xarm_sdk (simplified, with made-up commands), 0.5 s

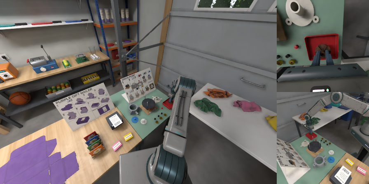R 610 -341 66, 0 0 -100, 47 -88 0, 17. Base. Camera 5 135 821, 72 -13 -68, -18 -98 0
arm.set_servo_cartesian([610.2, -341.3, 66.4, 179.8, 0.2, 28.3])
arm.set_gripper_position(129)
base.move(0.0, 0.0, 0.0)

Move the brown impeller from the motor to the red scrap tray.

arm.set_servo_cartesian([611.9, -339.2, 28.1, 179.9, 0.2, 28.3])
arm.set_gripper_position(0)
